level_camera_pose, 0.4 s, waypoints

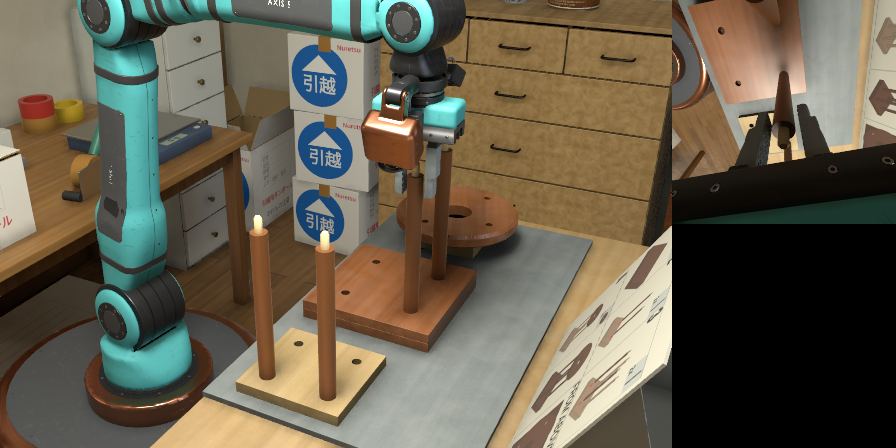R 101 423 961, 0 100 0, 91 0 -42, 30. Camera 659, 0 45 90, 100 1 0
R525606490500600500591500458030

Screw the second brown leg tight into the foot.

R525606490500600500596500472000
